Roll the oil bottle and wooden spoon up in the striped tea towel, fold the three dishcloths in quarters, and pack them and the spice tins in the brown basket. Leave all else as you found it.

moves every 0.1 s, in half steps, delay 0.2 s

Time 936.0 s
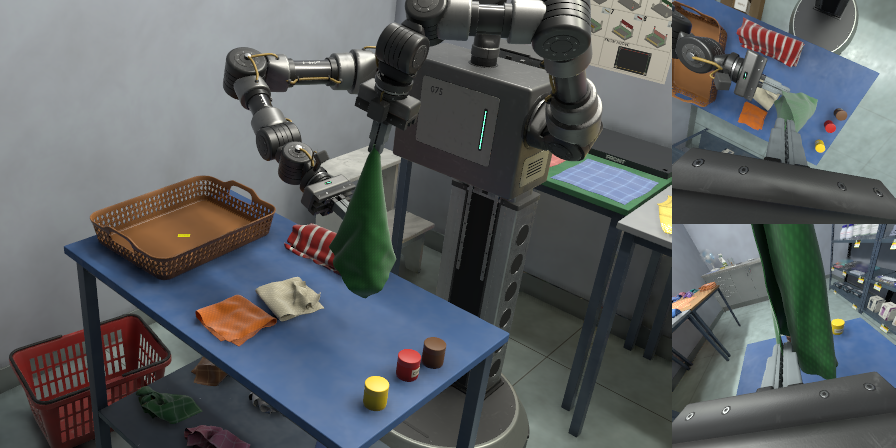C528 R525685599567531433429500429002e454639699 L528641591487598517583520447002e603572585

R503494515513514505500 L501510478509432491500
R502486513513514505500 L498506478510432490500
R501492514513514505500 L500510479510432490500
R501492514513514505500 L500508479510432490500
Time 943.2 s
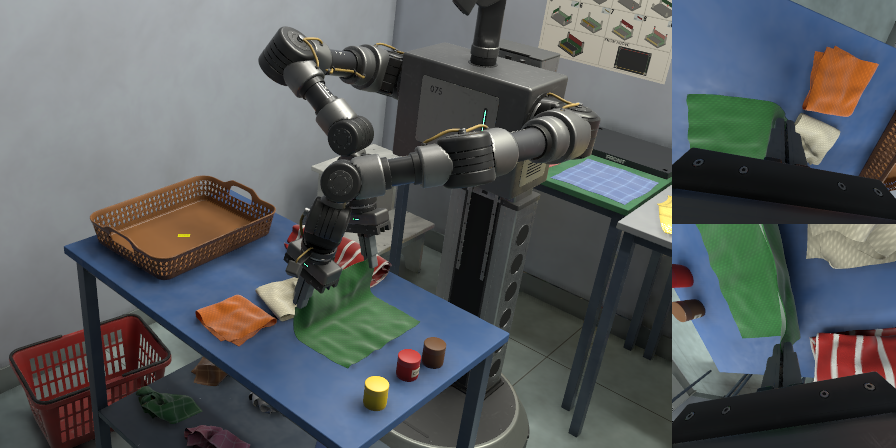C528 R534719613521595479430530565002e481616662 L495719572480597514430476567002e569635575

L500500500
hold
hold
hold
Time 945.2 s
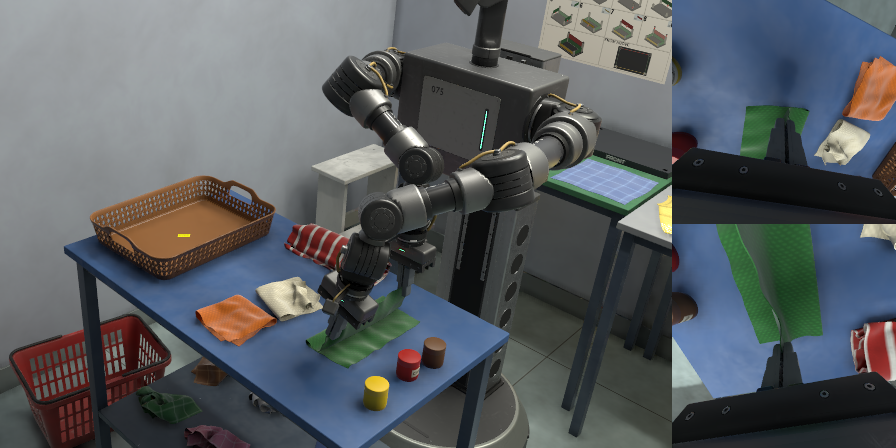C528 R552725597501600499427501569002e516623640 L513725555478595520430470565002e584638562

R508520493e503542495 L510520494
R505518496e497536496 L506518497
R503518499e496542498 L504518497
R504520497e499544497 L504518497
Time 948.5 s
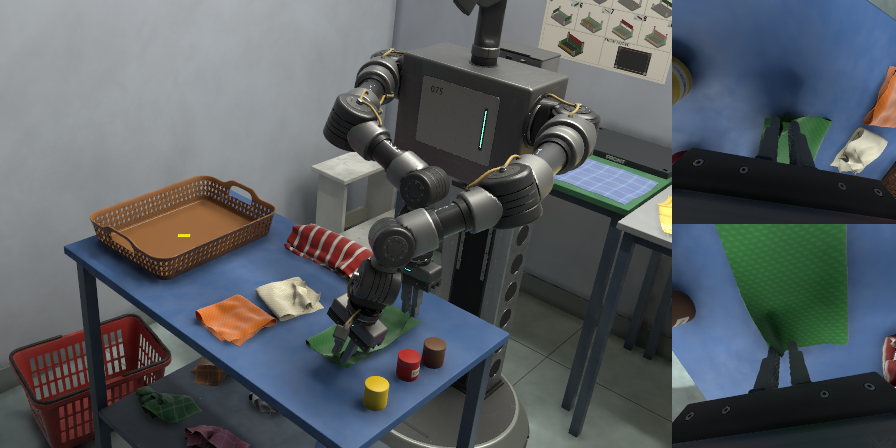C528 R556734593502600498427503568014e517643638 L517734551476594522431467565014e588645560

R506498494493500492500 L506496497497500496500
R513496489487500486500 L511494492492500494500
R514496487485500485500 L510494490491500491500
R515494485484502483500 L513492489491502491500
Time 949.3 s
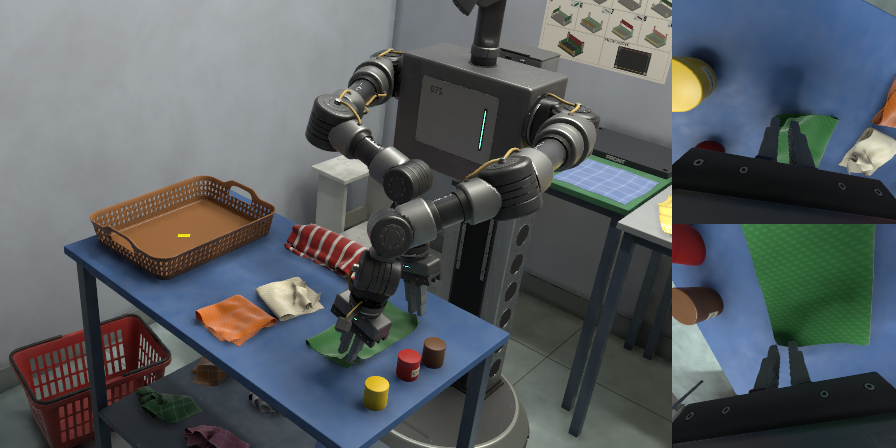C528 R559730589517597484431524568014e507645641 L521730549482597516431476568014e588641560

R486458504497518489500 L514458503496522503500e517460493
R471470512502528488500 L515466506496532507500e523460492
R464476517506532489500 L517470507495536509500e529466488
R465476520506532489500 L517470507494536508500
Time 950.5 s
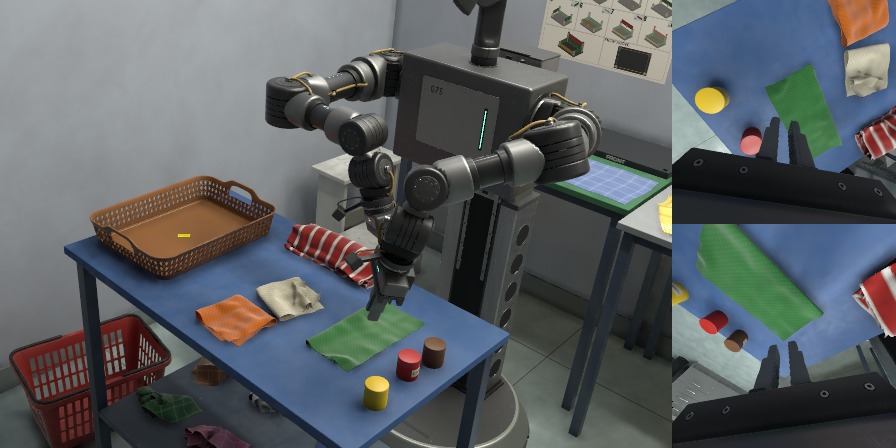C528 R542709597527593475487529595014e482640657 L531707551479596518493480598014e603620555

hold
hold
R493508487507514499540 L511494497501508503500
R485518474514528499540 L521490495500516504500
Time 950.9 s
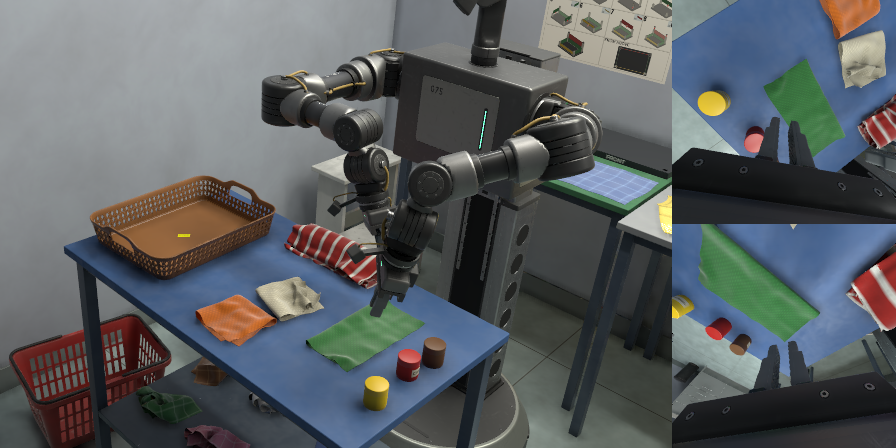C528 R541708598527593474492529595014e480640659 L532706552479596519499481598014e605618554

R484522466517532498540 L526488494499520506500
R486522467514534499540e528490477 L527490492498520508500e516492495
R483522468513534500539e530480478 L526490494498522508500e533486493
R483518468513534500500e533490477 L525488495498522508500e533488493
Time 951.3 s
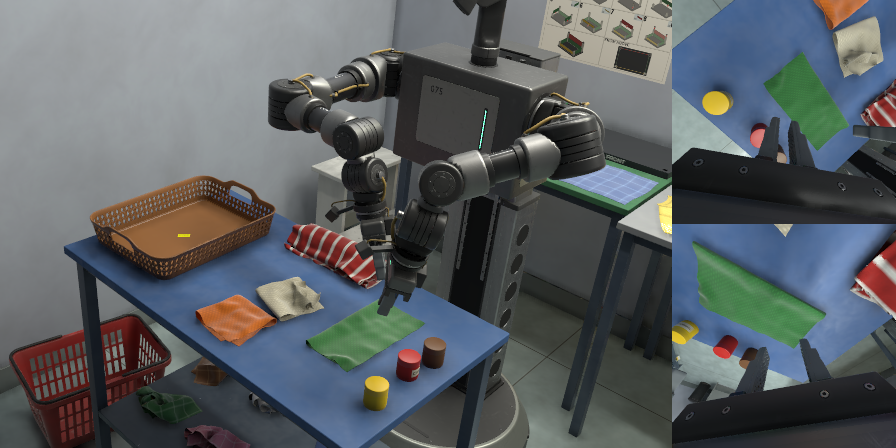C528 R538712592524595479511519598051e484641655 L536704550478595521511481598014e609617553

R483518468513534500500e536502476 L525488495498522508500e535490494
R483522468513534500500e538506475 L526490494498520508500e532492495
R483522468511534501500e541500474 L526490494500520509500e532494495
R483522468511536501500e543496475 L524490493499520511500
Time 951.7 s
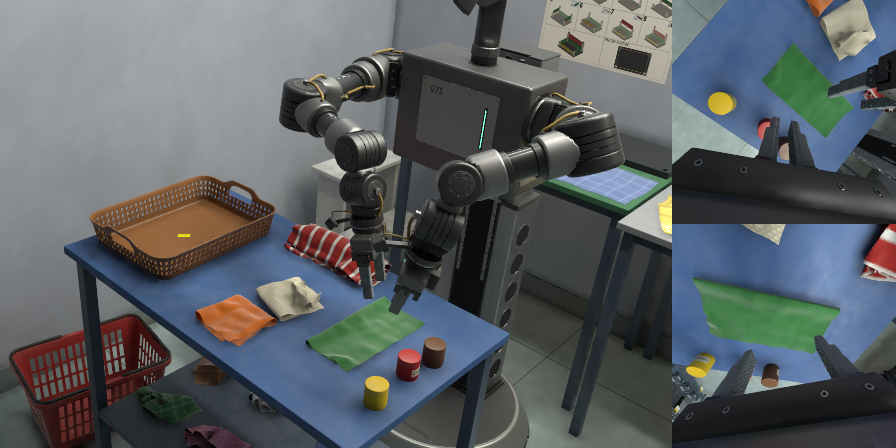C528 R534716586519597483536509593082e491639650 L542702549476594523528484595014e616615552

R483520468511536501500 L525490495497520510500e533502493
R485522469510532503500 L526490494496520507500e532506495
R493528478507522504500 L526490494498520508500e532508495
R498534487505512503500 L523486492497520510500e530500496
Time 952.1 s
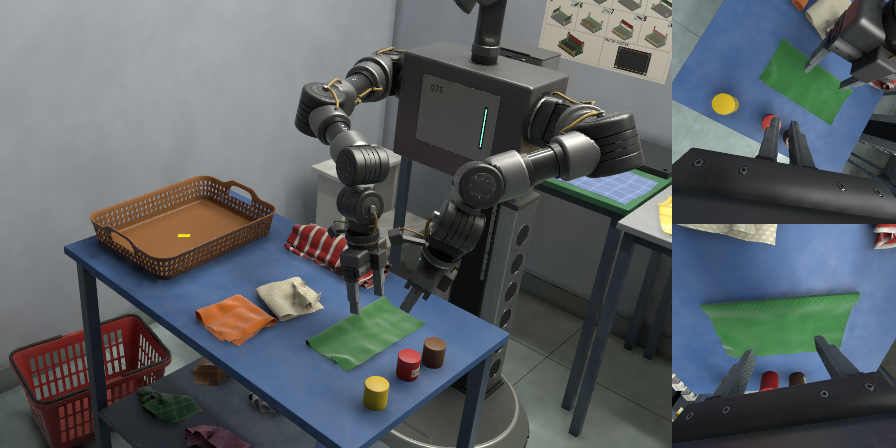C528 R530721579514598488559502581082e500640644 L547700548473593525543489589014e623613550

R501542494504506502500 L526490494497520510500e530494498
R501540494501506503500 L525490495497520510500e528494499
R501538494501506503500 L525490495497520510500e529502497
R503538495502506501500 L523490494496520507500e527508496
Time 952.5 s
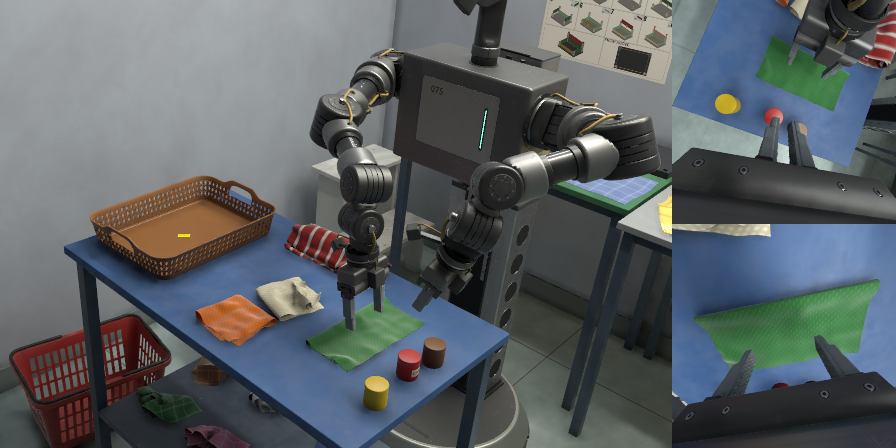C528 R530729576512599490566500575082e509644640 L553697546470591527557494582014e630614550

R502524496 L514494496497512505500e515508497
L505498498e505504498
R499500502499500502500 L499498502e500502500
R499498502
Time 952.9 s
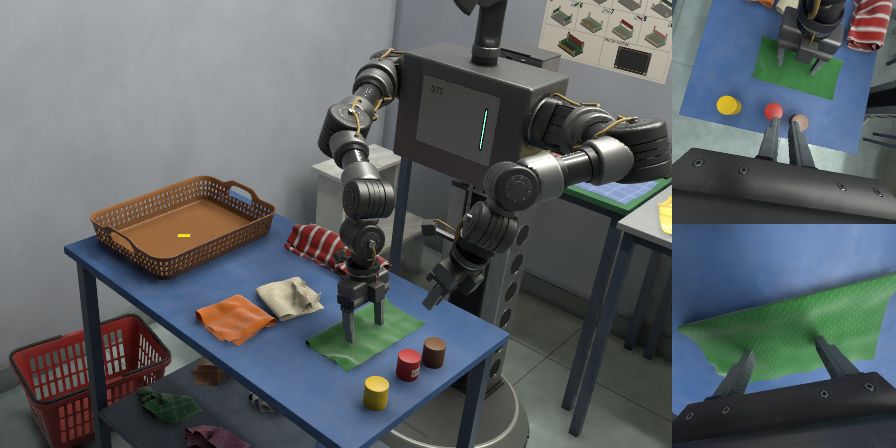C528 R530735574511599491569499573082e514649639 L557696545469590529566499575014e636615549

hold
hold
hold
R500502500
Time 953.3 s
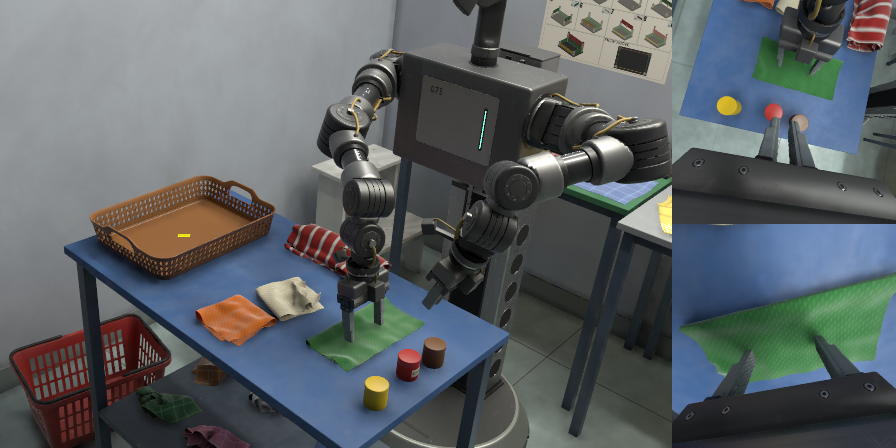C528 R530735575510599490569500573082e514649639 L557695545469591529566499575014e636615549

R500504500
hold
R500502500
R500504500
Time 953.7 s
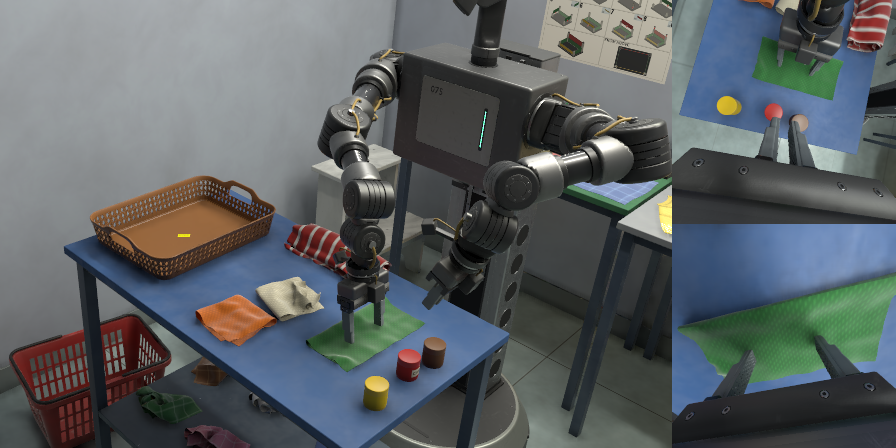C528 R530736575510599491569500573082e514650639 L557696545469591529566499575014e636615549

hold
R500502500
R500502500
hold
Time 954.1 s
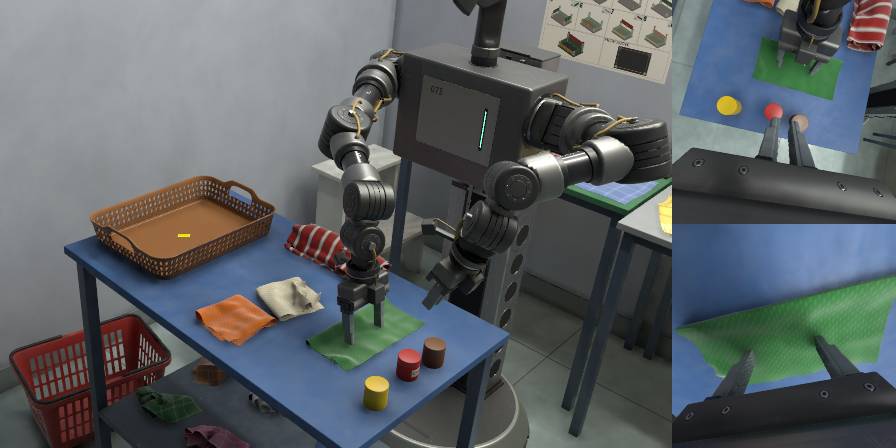C528 R530736574510599491569500573082e514650639 L557696545469591529566499575014e636615549

R499502502
hold
hold
hold
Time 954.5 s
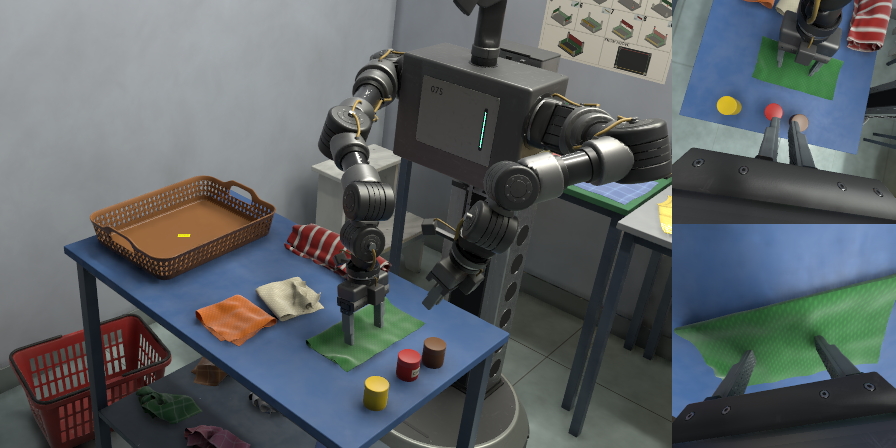C528 R530737575510599491569500573082e514650639 L557696545469591529566499575014e636615549

R500500500500500500490
R500502500500500500490
R502504501500500500490
R500504500500500500490
R500504500500500500490
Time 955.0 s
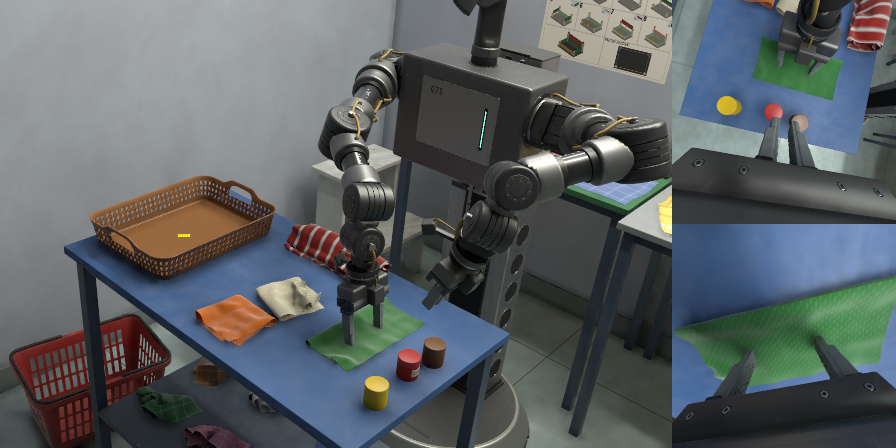C528 R530737575510599491569500573073e514651639 L557696545469591529566499575014e636615549

R500504500500500500490
R500506500500500500490
R500506500500500500495
hold
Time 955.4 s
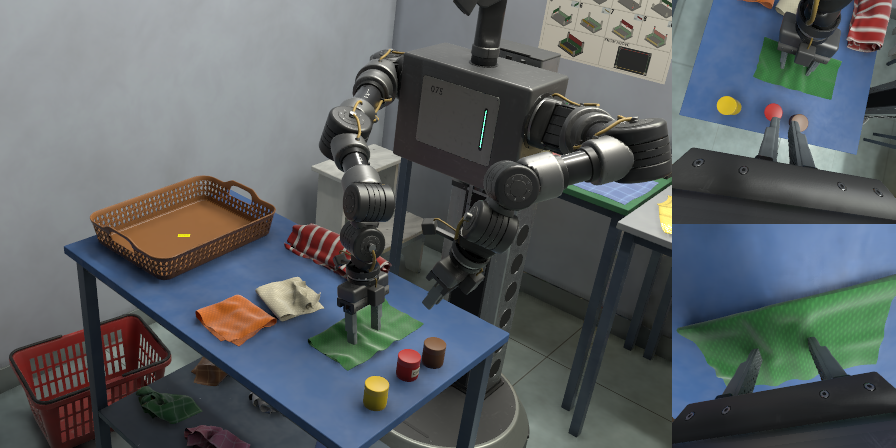C528 R530737575510599490569500573063e515651639 L557695545469591529566499575014e636615549

hold
hold
hold
hold
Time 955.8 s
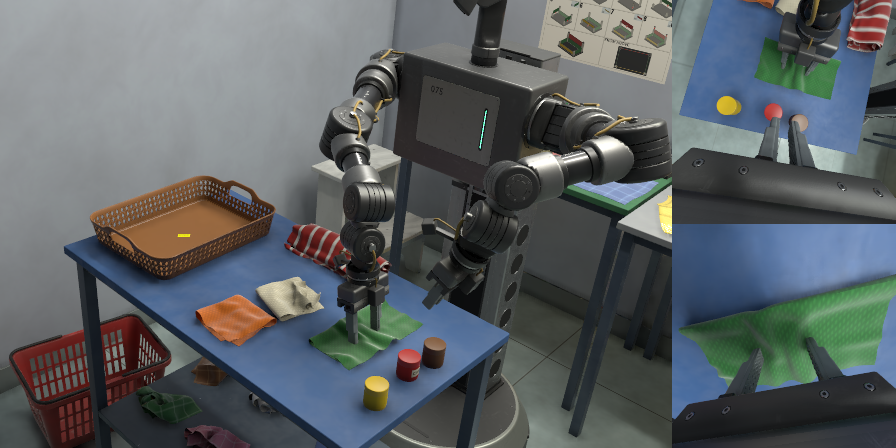C528 R530737575510599491569500573060e515651639 L557695545469591529566499575014e636615549

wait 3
R500508500500500500490
R500506500500500500490
R500506500500500500490
R500506500500500500490
R499506502500500500490
R500508500500500500490
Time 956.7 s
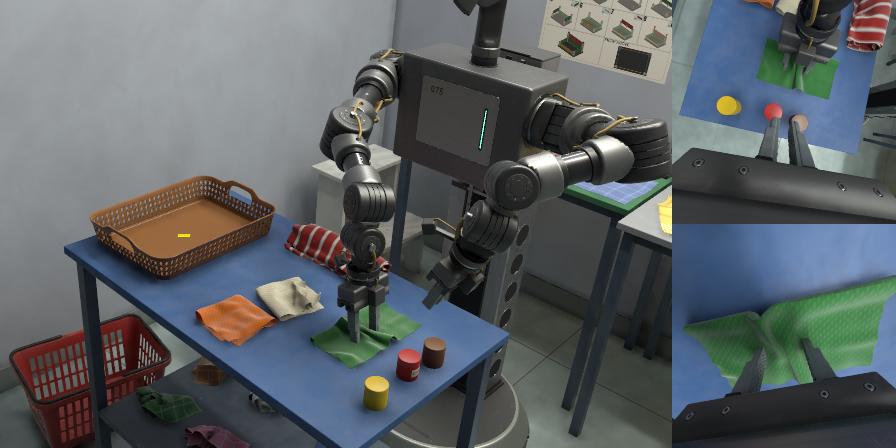C528 R530737575510599491568500573050e515651639 L557695545469591529566499575014e636615549

R498506499500500500497
hold
hold
hold
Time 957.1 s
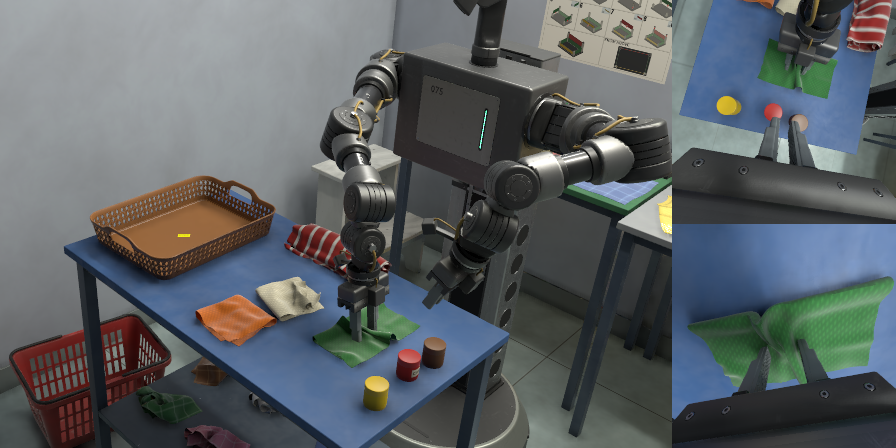C528 R530737575510599491568500573038e515651639 L557695545469591529566499575014e636615549

hold
hold
R499508502
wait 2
R500508500501500498490
R500506500501500498490
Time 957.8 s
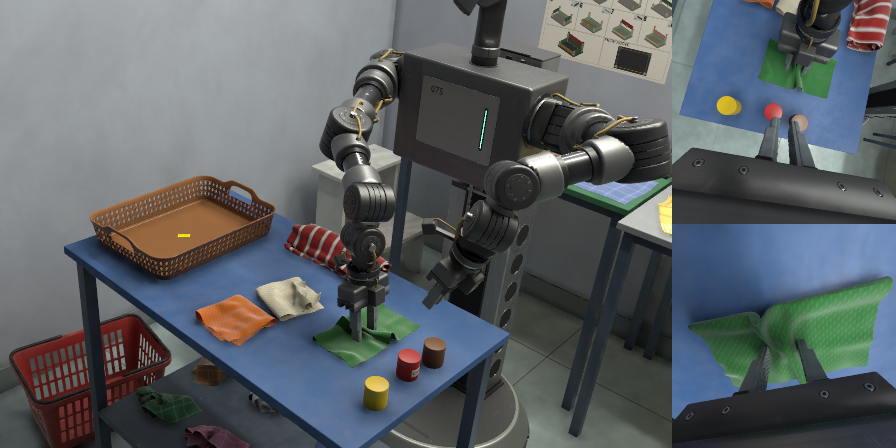C528 R530737575510599491568500573038e515651639 L557695545469591529566499575014e636615549

R499506502500500500490
R499508502500500500490
R499508502500500500490
R499506502500500500490
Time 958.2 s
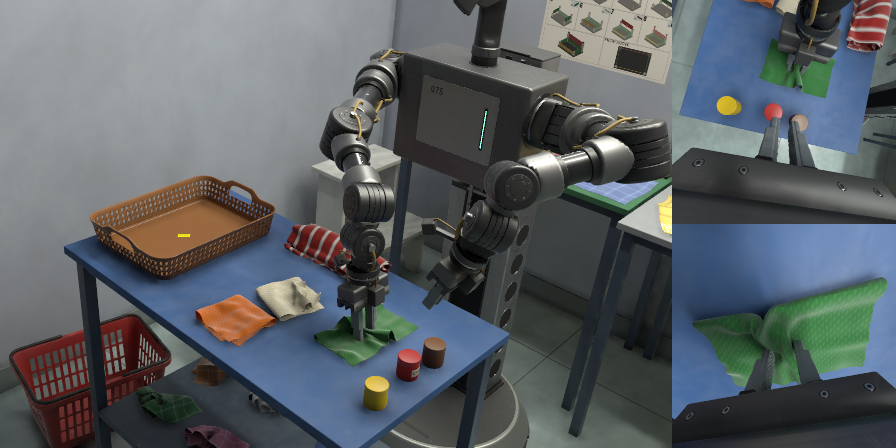C528 R530737575510599491568500573028e515651639 L557695545469591529566499575014e636615549

hold
hold
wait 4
R500508500500500500521
hold
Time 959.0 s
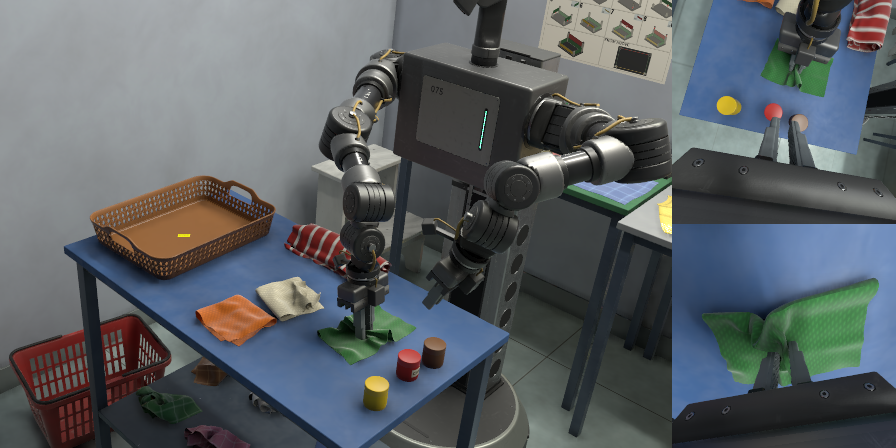C528 R530737575510599490568500573015e515651639 L557695545469591529566499575014e636615549

hold
R499506502
hold
hold
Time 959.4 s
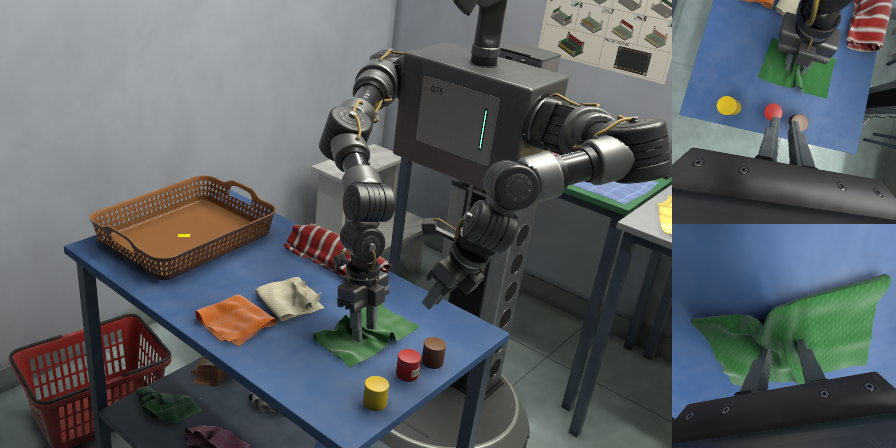C528 R530737575510599490568500573036e515651639 L557695545469591529566499575014e636615549

hold
hold
R500508500500502500522
hold
R499506502
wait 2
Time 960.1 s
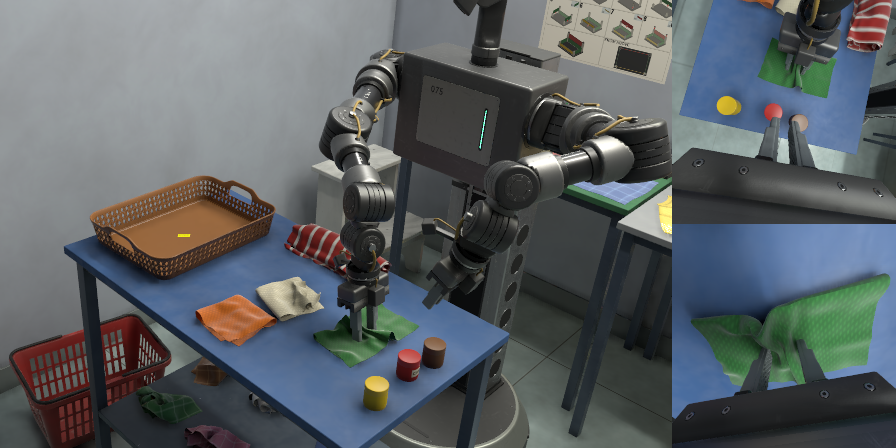C528 R530737575510599490569500573041e515651639 L557695545469591529566499575014e636615549

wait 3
R500508500
hold
hold
R500506500500500500523
hold
hold
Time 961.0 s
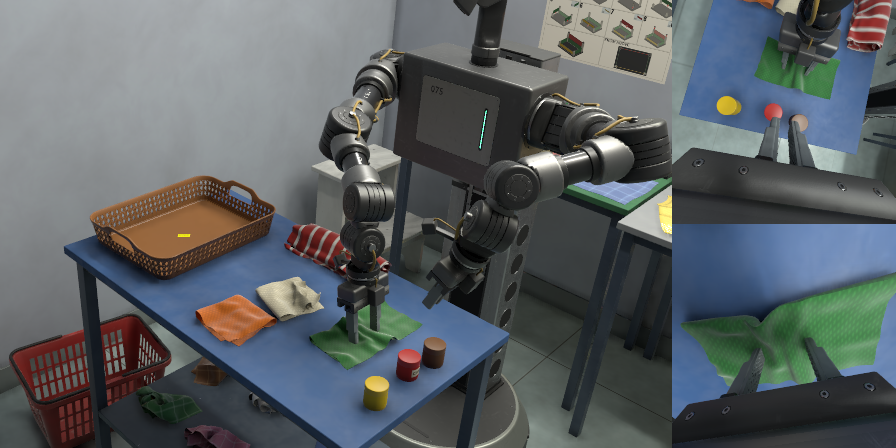C528 R530737575510599490569500573057e515651639 L557695545469591529566499575014e636615549

hold
hold
R499508502
hold
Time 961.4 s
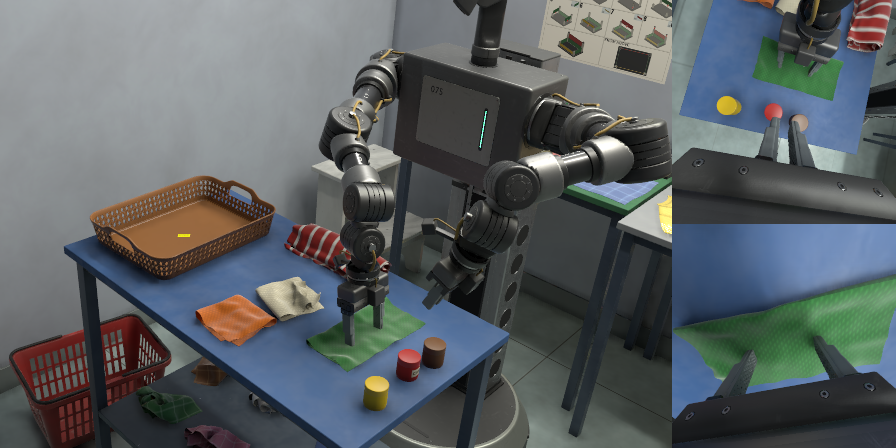C528 R530737575510599490569500573080e515651639 L557695545469591529566499575014e636615549

hold
R500506500
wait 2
R499494502499500497500 L492510511499502497500
R498480504 L481520524496502495500
R496470503497500496500 L475524530494502494500
R498470504497498496500 L480522528494502494500
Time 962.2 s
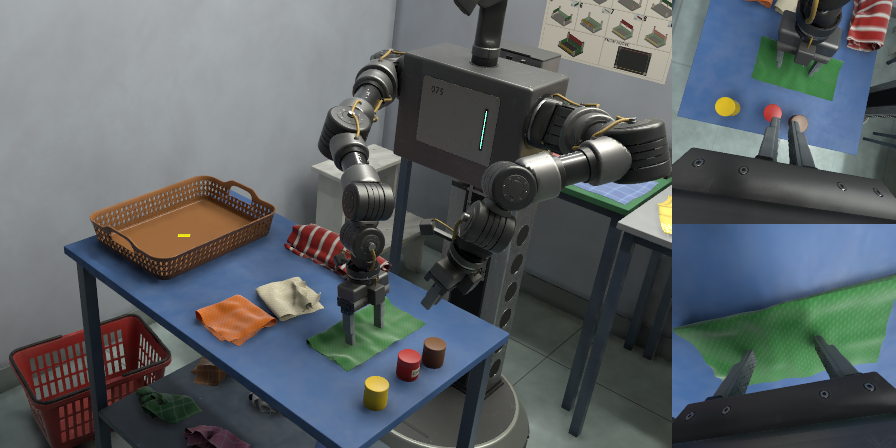C528 R530736575511599490569500573080e514651639 L556697547470591528566498575014e635615549

R498480504 L488514518
R502492501498500499500
hold
hold
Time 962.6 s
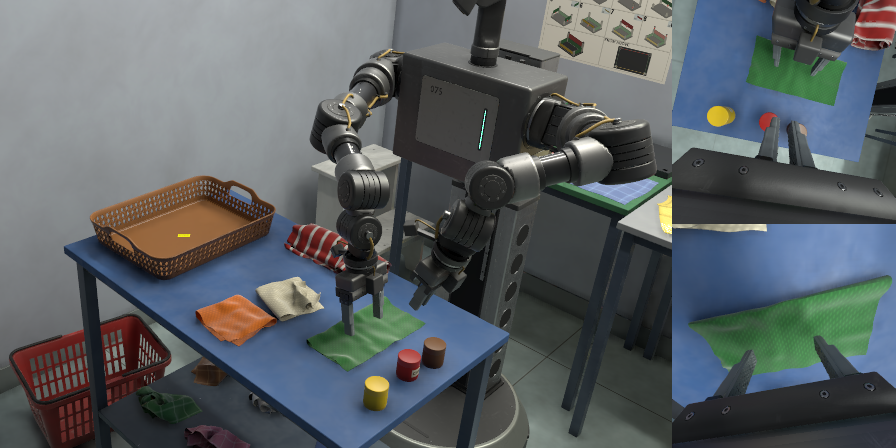C528 R530731575513599489568499573080e509647641 L552701551473593526567499574014e629616549

hold
hold
R499502502
R499502502 L499498502
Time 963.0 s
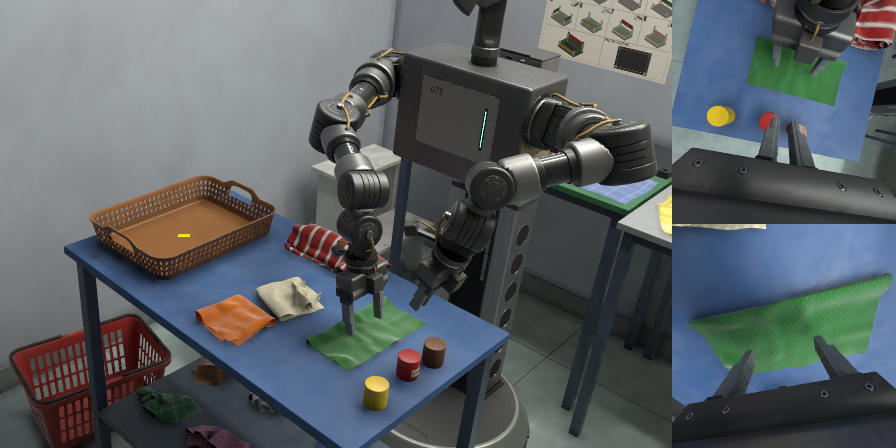C528 R530731575513598488568500573080e509647641 L552701551473593526567499574014e629616549

hold
R499500502
hold
hold
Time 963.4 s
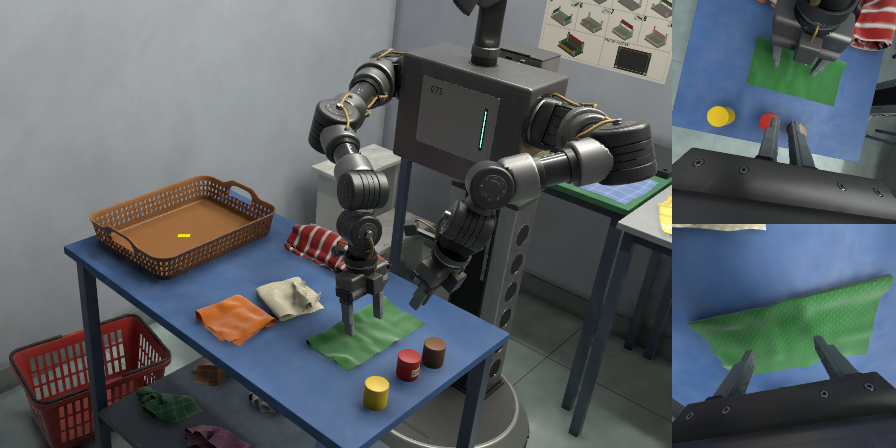C528 R530732575513598488568500573080e508648641 L552701551473593526567499574014e629616549

R497494505496500495480 L492516514498502499540
R492486511490500490500 L482532529495502497540
R487486516487500486500 L473538538494502494540
R487488516486500483500 L470538538494502494534
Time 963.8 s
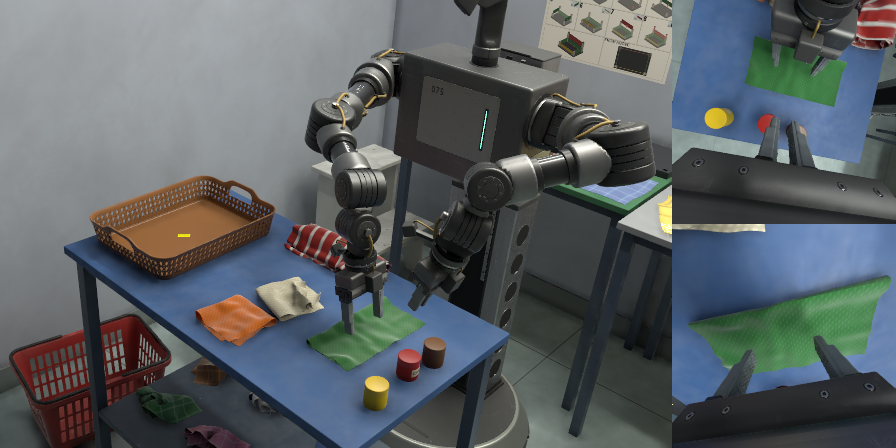C528 R530731576515598486568500573075e506648642 L551703553474593525568499574019e628617549

R490490515487500486500 L475538539494500494500
R491490513487500486500 L477538535494500494500
R492490514487500486500 L477536535494502494500e449506511
R490494515489500487500 L475538534494502494500
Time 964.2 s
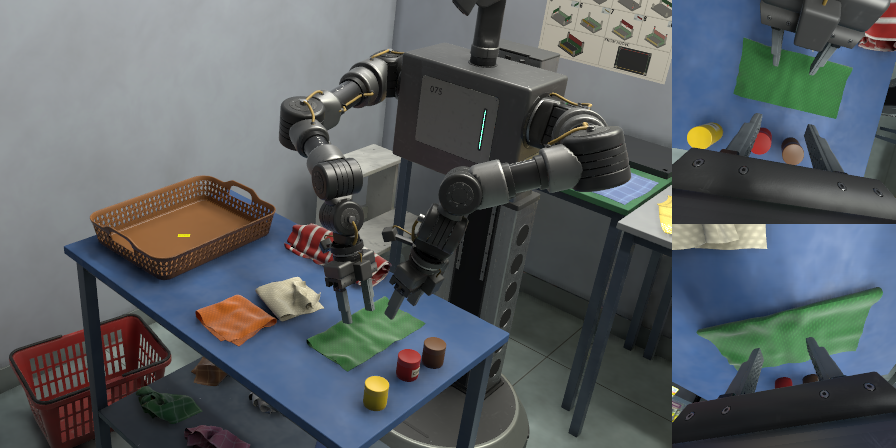C528 R527728579524594477568500573060e491650650 L545711561478595521568500573060e620620549

R493502510493500492500 L478544529
R500512504 L483554523
R507516499 L486558517
R506518497 L487556516
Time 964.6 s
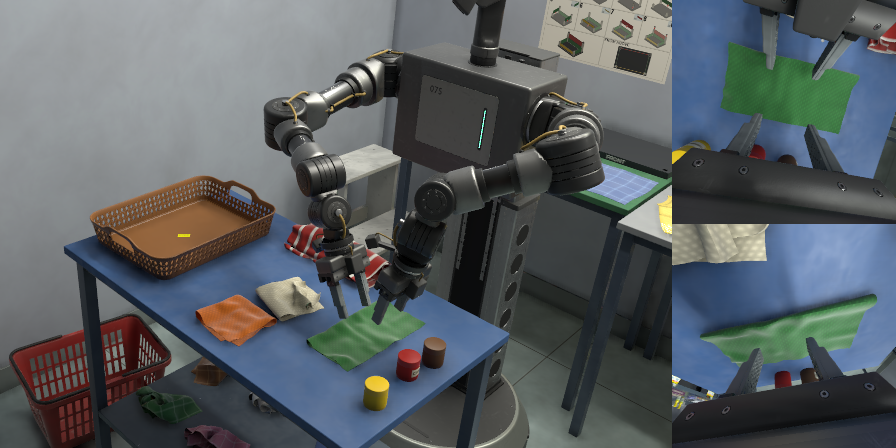C528 R525728582532590470569500573060e482654658 L540720568481597518569500572060e609623551

R503520499 L489544512
R501522503 L494532506
R502522501 L499526502
R501520498 L502526501
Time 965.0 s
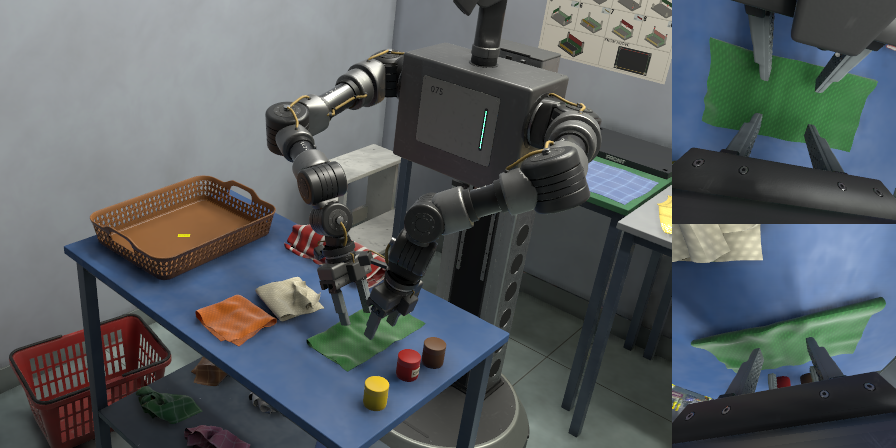C528 R526732581532590471568500573060e482656658 L537731571481597518569500572060e604632552

R501512498
L500504500
hold
hold
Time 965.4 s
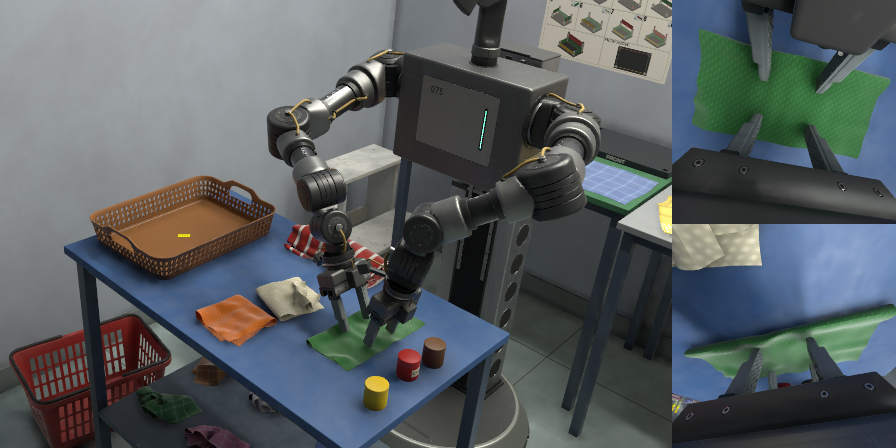C528 R527735581531590471568500573060e483659658 L538735571481596518569500572060e603635552

L500500500
R501502498 L500502500
L499506502
R502502501 L497506501
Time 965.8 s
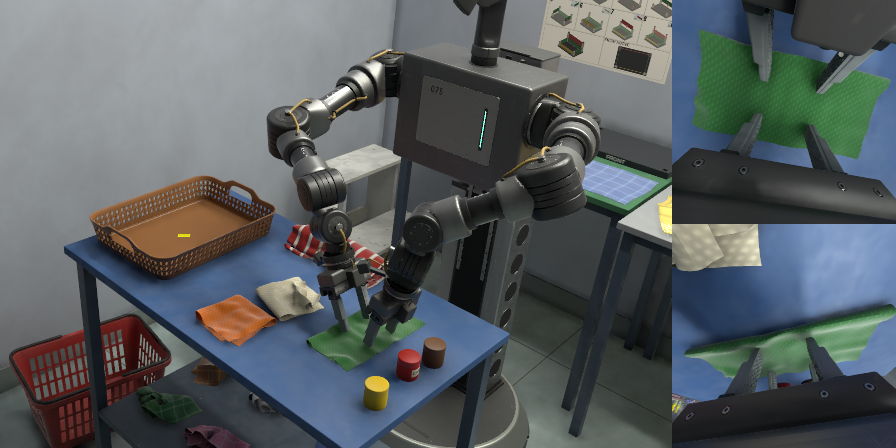C528 R527735581531590470568500573060e483659658 L537736571481597518569500572060e603636552

R502502501 L497506501
L499506502
R501502498 L499506502
R501502498 L499506502
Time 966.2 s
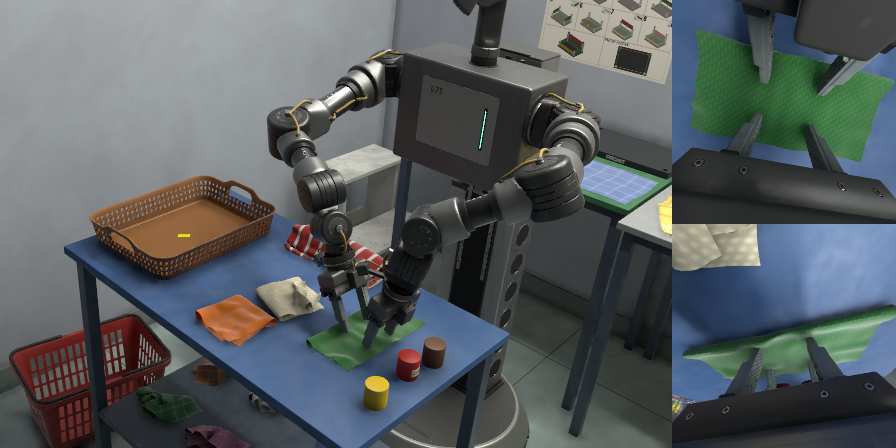C528 R527736581531590470568500573060e484659658 L537737571481597518569500572060e603636552

hold
R500502500
hold
hold
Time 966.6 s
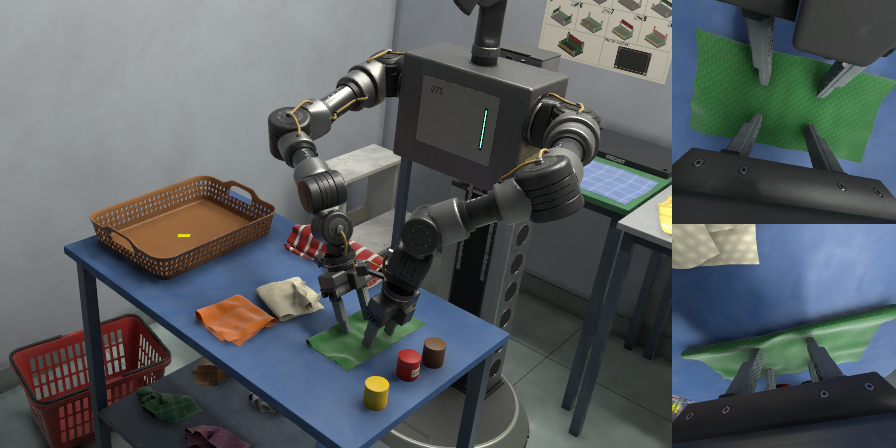C528 R527736581531590470568500573060e484659657 L537737572481597518569500572060e603637552

R498500499500500500497
R498500499500500500490 L502506501500500500490
R501502498 L502506501500500500490
R501502498500500500490 L500506500500500500490
R501502498500500500490 L500508500500500500490
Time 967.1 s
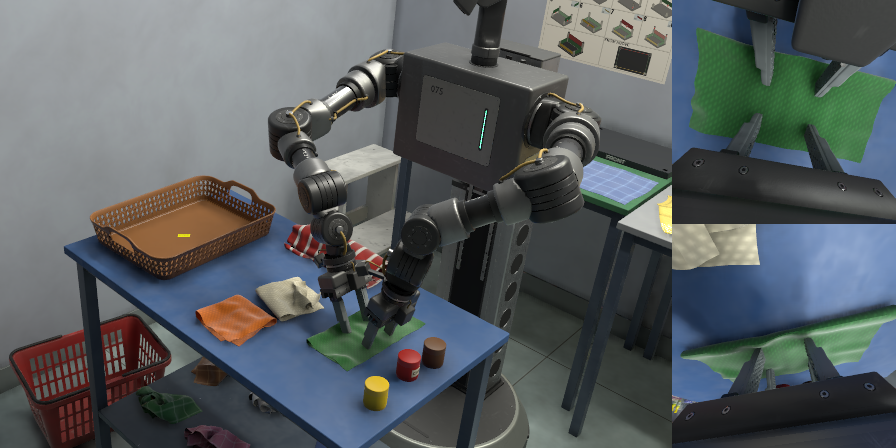C528 R527736581531590470568500573050e484660657 L537737572481597518569500572060e603637552

R500504500 L500506500500500500490
hold
R500504500
R501504498
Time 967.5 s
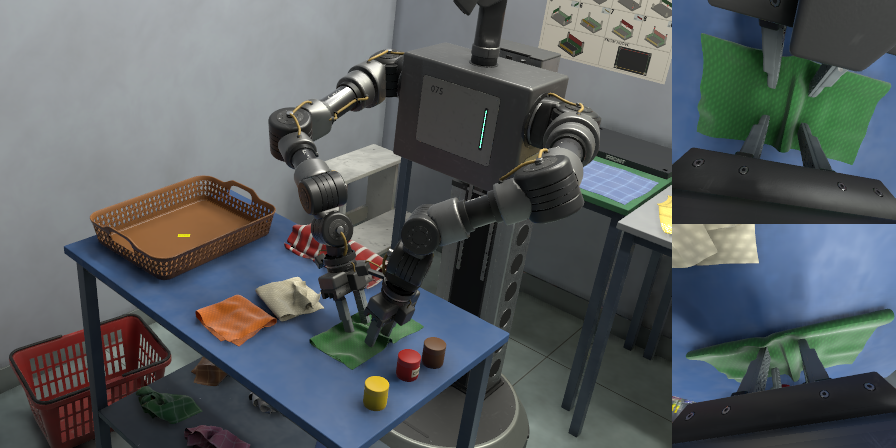C528 R527737581531590470568500573040e484660657 L537737572481597518569500572041e603637552

L500508500
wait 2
R498506499500500500490 L502508501501500498490
R500506500500500500490 L502506501501500498490
R500506500500500500490 L500506500500500500490
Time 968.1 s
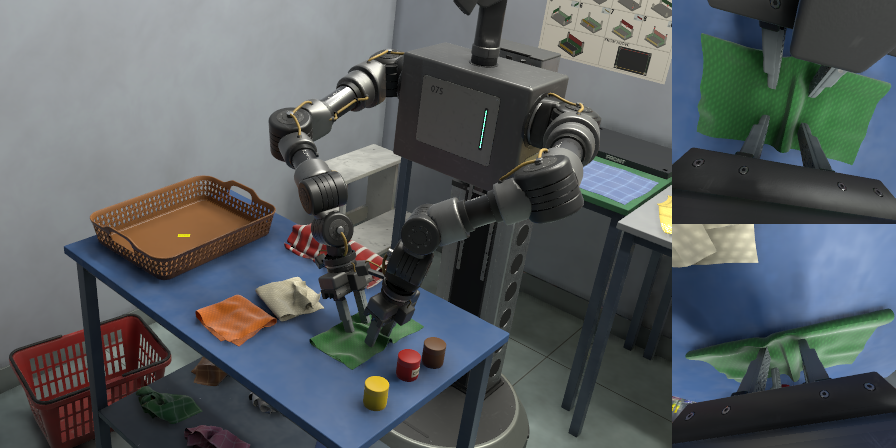C528 R527737581531590470569500573040e484660657 L537737572481597518569500572041e602637552

R499506497500500500490 L500508500500500500490
R498506499500500500490 L501508498500500500490
hold
L501506498500500500497
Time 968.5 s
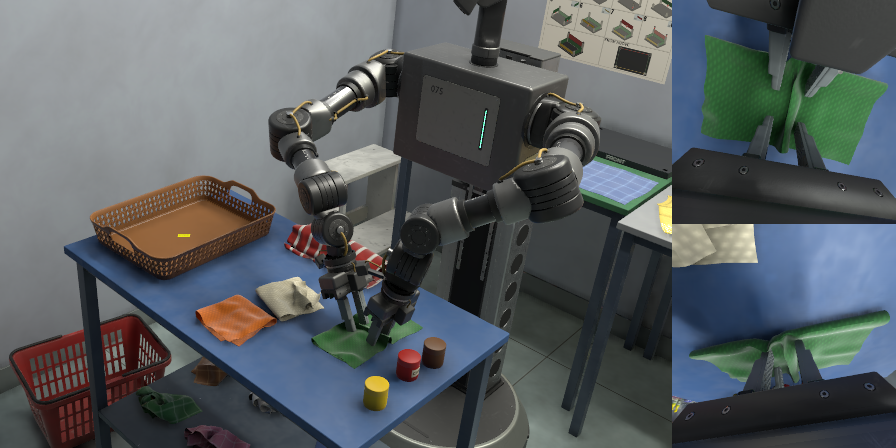C528 R527737581532590470568500573031e484660657 L537737572481597518569500572030e602637552

R499506497500500500497
L501508498
R500506500
hold
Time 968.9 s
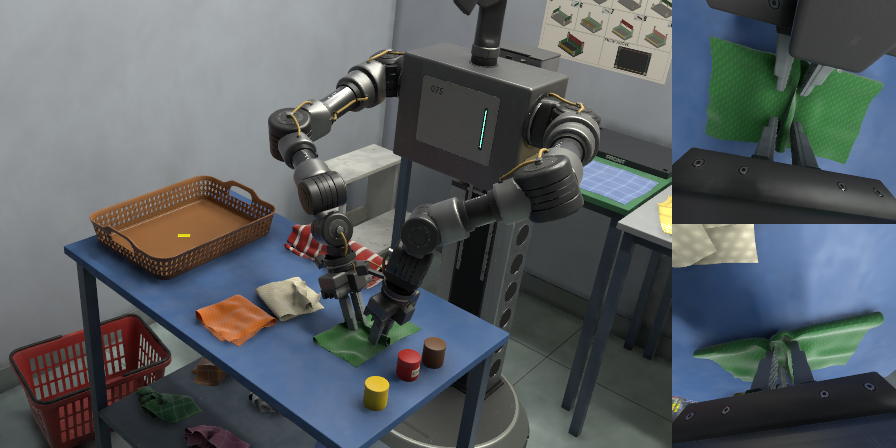C528 R527737581532590470568500573019e484660657 L537737572481597517569501572019e602637552

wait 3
R498506499502500501491 L503506499501498498490
R498504499502500501491 L503506499501498498490
R500504500500500500491 L501506498500500500491
R500504500500500500492 L501506498500500500495
